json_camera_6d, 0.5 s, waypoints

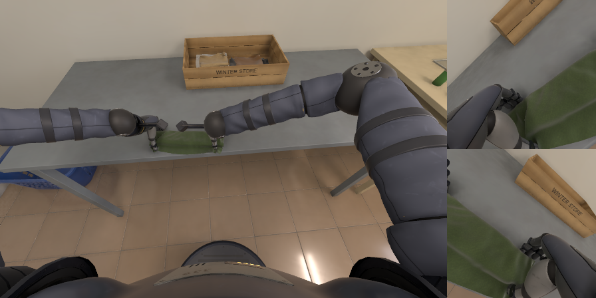R -32 -39 682, 0 57 82, -1 -82 57, 62, tips 15 13 126, 21 88 127, 4 92 125, -12 92 121, -27 90 109. L -257 -44 685, 0 57 82, -1 82 -57, 81, tips 15 -1 126, 21 -97 126, 4 -96 125, -13 -96 121, -28 -96 106. Base. Head 0 55. Camera 553, 0 -57 -82
{"right": {"position": [-0.032, -0.039, 0.682], "rotation": [-1.000, 0.004, -0.004, -0.005, -0.822, 0.570], "gripper": 0.062, "thumb": [0.015, 0.013, 0.126], "index": [0.021, 0.088, 0.127], "middle": [0.004, 0.092, 0.125], "ring": [-0.012, 0.092, 0.121], "little": [-0.027, 0.090, 0.109]}, "left": {"position": [-0.257, -0.044, 0.685], "rotation": [1.000, 0.013, -0.007, -0.014, 0.820, -0.573], "gripper": 0.081, "thumb": [0.015, -0.001, 0.126], "index": [0.021, -0.097, 0.126], "middle": [0.004, -0.096, 0.125], "ring": [-0.013, -0.096, 0.121], "little": [-0.028, -0.096, 0.106]}, "base": [0.000, 0.000, 0.000], "head": [0.001, 0.960]}

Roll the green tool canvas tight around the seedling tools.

{"right": {"position": [-0.032, -0.039, 0.682], "rotation": [-1.000, 0.004, -0.004, -0.006, -0.822, 0.570], "gripper": 0.045, "thumb": [0.016, 0.019, 0.124], "index": [0.021, 0.079, 0.125], "middle": [0.004, 0.080, 0.125], "ring": [-0.012, 0.078, 0.121], "little": [-0.028, 0.081, 0.109]}, "left": {"position": [-0.257, -0.044, 0.685], "rotation": [1.000, 0.011, -0.005, -0.012, 0.819, -0.574], "gripper": 0.073, "thumb": [0.015, -0.002, 0.125], "index": [0.021, -0.093, 0.126], "middle": [0.004, -0.092, 0.126], "ring": [-0.013, -0.093, 0.122], "little": [-0.028, -0.095, 0.108]}, "base": [0.000, 0.000, 0.000], "head": [0.001, 0.962]}
